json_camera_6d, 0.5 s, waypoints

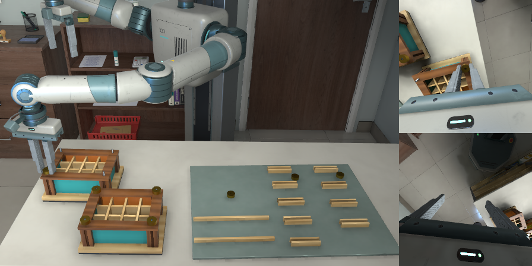R -516 -317 1438, -1 85 53, 77 34 -54, 128. L -457 106 1134, -2 85 53, -99 -9 12, 24. Base. Camera 801, 1 -85 -52
{"right": {"position": [-0.516, -0.317, 1.438], "rotation": [0.635, -0.401, 0.660, 0.773, 0.341, -0.536], "gripper": 0.128}, "left": {"position": [-0.457, 0.106, 1.134], "rotation": [-0.149, 0.519, -0.842, -0.989, -0.094, 0.117], "gripper": 0.024}, "base": [0.000, 0.000, 0.000]}

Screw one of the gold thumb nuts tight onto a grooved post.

{"right": {"position": [-0.516, -0.317, 1.438], "rotation": [0.635, -0.401, 0.660, 0.773, 0.340, -0.536], "gripper": 0.128}, "left": {"position": [-0.457, 0.108, 1.135], "rotation": [-0.844, 0.276, -0.460, -0.536, -0.453, 0.712], "gripper": 0.000}, "base": [0.000, 0.000, 0.000]}
